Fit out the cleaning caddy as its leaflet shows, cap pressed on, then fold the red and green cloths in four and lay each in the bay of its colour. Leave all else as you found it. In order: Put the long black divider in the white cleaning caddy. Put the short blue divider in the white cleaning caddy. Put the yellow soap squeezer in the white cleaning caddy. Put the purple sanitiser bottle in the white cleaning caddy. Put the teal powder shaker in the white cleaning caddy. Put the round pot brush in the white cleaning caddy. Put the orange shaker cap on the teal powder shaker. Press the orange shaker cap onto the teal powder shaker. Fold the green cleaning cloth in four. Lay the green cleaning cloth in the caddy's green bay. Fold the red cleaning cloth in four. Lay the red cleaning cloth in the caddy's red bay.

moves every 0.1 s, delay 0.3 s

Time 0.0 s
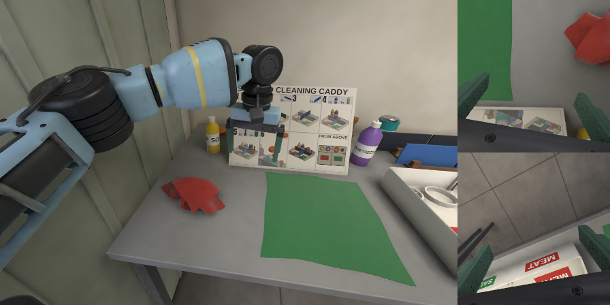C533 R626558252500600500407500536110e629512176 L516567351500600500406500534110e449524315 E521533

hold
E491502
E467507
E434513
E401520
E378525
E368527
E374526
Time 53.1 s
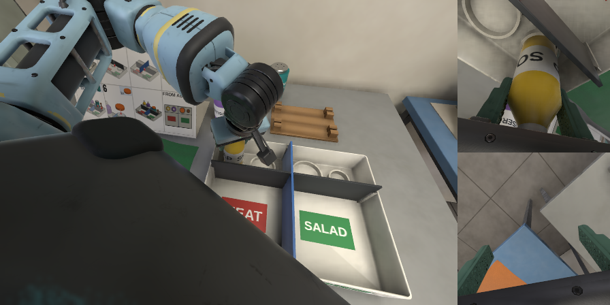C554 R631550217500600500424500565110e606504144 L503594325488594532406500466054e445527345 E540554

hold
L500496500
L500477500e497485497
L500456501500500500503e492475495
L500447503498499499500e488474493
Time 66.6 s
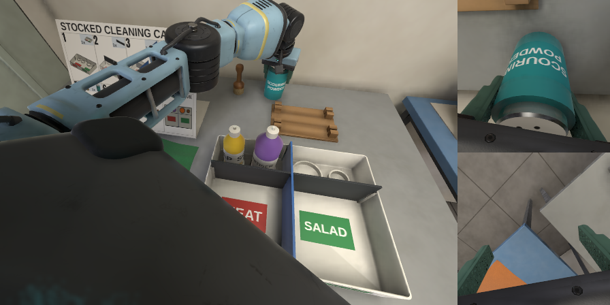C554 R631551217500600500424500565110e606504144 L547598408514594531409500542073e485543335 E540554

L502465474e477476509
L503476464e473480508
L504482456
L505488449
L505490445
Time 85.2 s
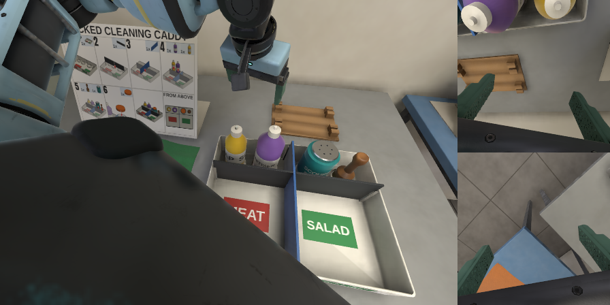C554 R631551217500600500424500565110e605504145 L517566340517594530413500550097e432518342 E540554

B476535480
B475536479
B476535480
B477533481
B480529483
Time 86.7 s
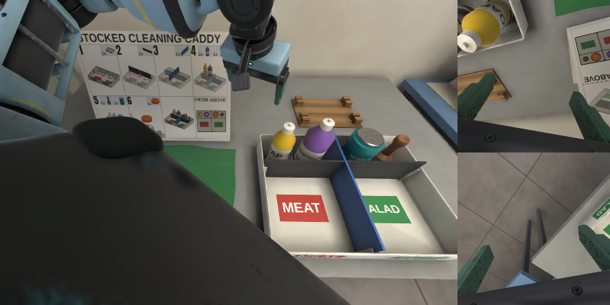C554 R631551217500600500424500565110e606504144 L517566340517594530413500550097e433518342 E540554

hold
L481501505
L461502509
L452503511
L453503511
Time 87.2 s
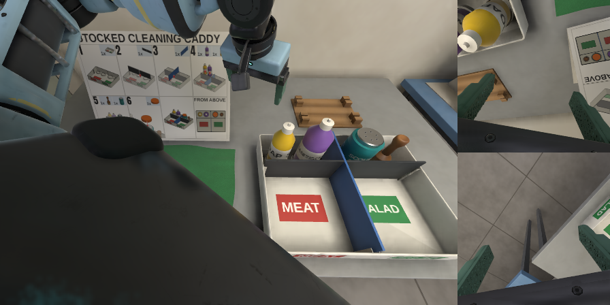C554 R631551217500600500424500565110e606504144 L517566340517594530413500550097e433518342 E540554

L454503511
L454503511
L454503511
L454503511
L455502510
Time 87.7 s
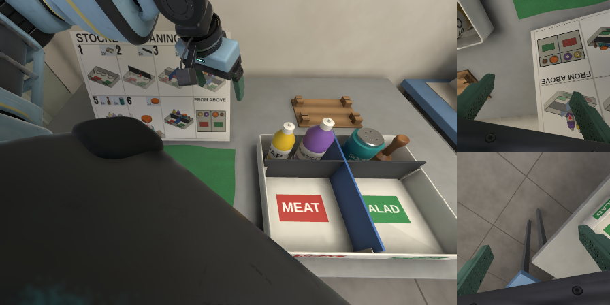C554 R631551217500600500424500565110e606504144 L494567346518594530414500550097e408527337 E540554

L457501509
L459499507
L459496503
L455489497
L451483493
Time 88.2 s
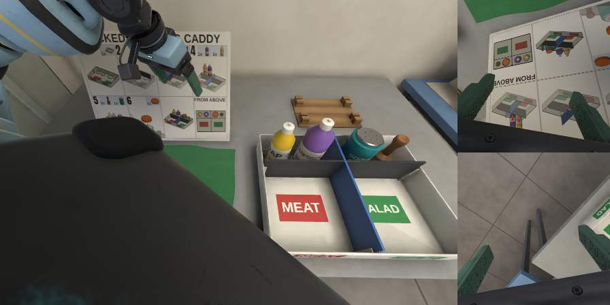C554 R631551217500600500424500565110e606504144 L469569351518594530414500550097e387538323 E540554

L455486496
L460493502
L461497507
L458499509e487505472
L455500510e488502472
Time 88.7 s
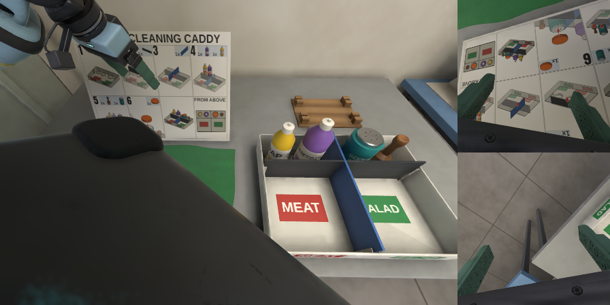C554 R631551217500600500424500565110e606504144 L445563350518594530414501550097e373547306 E540554

L454500511e489500473
L455500511e490498474
L454499511
L454500511e493493481
L455500511e496492484
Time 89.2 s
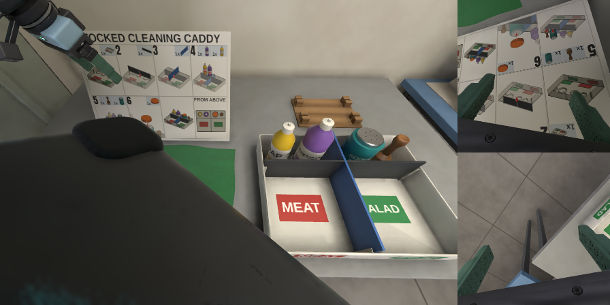C554 R631550217500600500424500565110e606504144 L422562354518594529414500550097e366550291 E540554

L457500511e498496491
L459500512e499500496
L459500517e501498504
L459501523e502496509
L465507531e504494517
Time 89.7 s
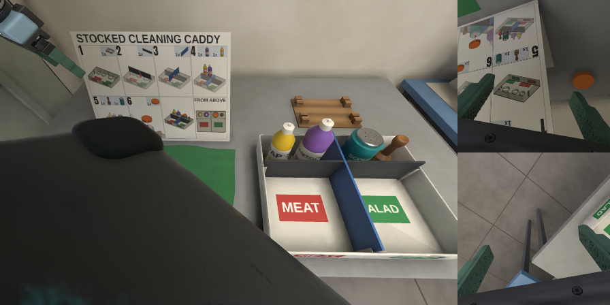C554 R631551217500600500424500565110e606504144 L397562360518594529414501550097e363548281 E540554

L473512536e507495525
L478519537
L481523534
L485526533
L489530533
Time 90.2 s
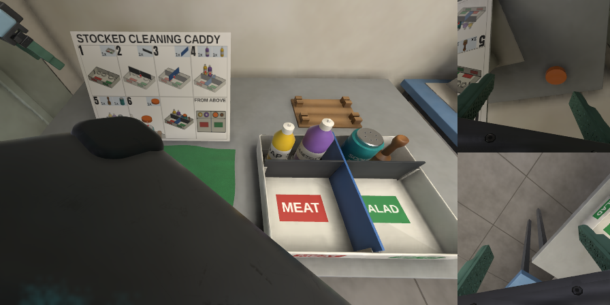C554 R631550217500600500424500565110e606504144 L377565374518594529414501550097e365545288 E540554

L495532533
L501532531
L506533530500501500500
L510535530
L513536531
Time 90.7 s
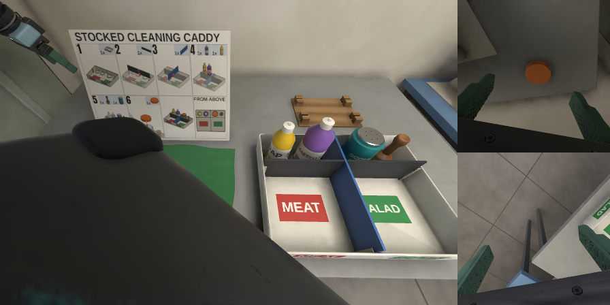C554 R631550217500600500424500565110e606504144 L369579391518594529414501550097e370543301 E540554

L513533528
L509520518
L504507506
L501501500
hold
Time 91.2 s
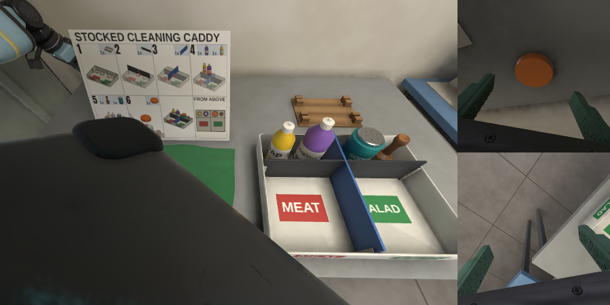C554 R630550217500600500424500565110e606504144 L374597407518594529414501551097e380542316 E540554

hold
hold
hold
L501501500
hold
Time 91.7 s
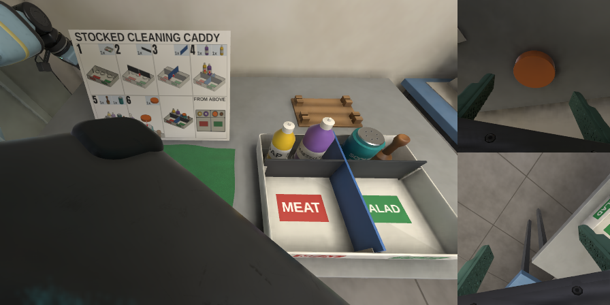C554 R631550217500600500424500565110e606504144 L375599409518594529414500551097e382542318 E540554

hold
hold
L501510503
L502521507
L503527509
L504528508
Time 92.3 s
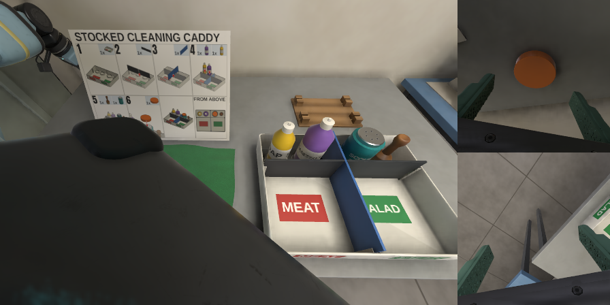C554 R630550217500600500424500565110e606504144 L375599409518594529414500551097e382542318 E540554

L504523507
L503516505501499500500
L501508502e504500504
Le502498502
L500502500499500500460
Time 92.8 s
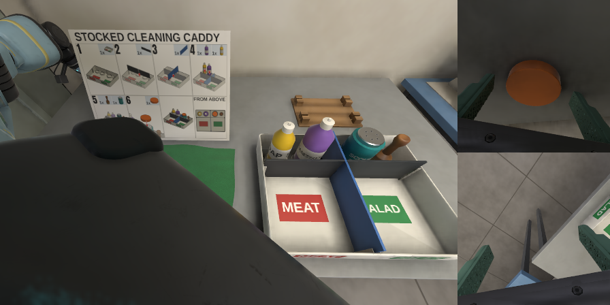C554 R630550217500600500424500565110e606504144 L377612413518594529414500551097e389544325 E540554

L500502500499500500460
L500502500500500500460
L501502500500501500460
L501502500500500500460
L500502500500500500490
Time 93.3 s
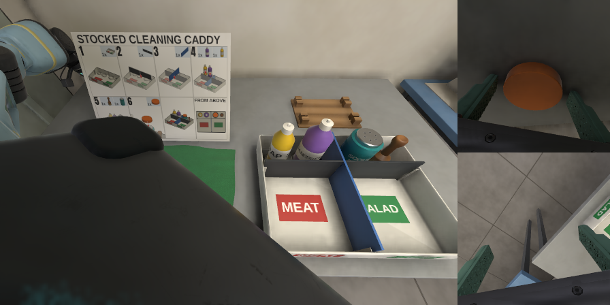C554 R631551217500600500424500565110e606504145 L377615414517594530414500550082e390545326 E540554

L500494500499500500490
L500480501499501500490
L500464500500502501500
L500452499500504501500
L501446500500505500500
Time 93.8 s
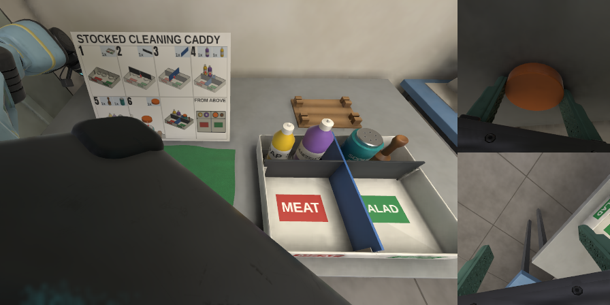C554 R631551217500600500424500565110e606504145 L377614414517594530414500551066e390545326 E540554

L504446500499505500500
L508448501499505501500
L513449501500505501500
L517450502500505501500
Re499500500 L521451502499505501500e515481511
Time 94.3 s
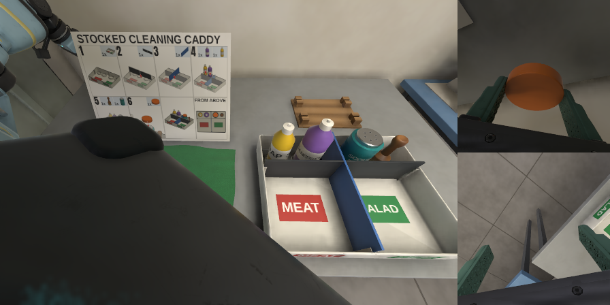C554 R631551217500600500424500565110e606504145 L378589413519594528418500557066e388540324 E540554

L526452503499505501500
L528447503500505500500
L529450502499506501500
L529456501499505501500
L532460499500505501500
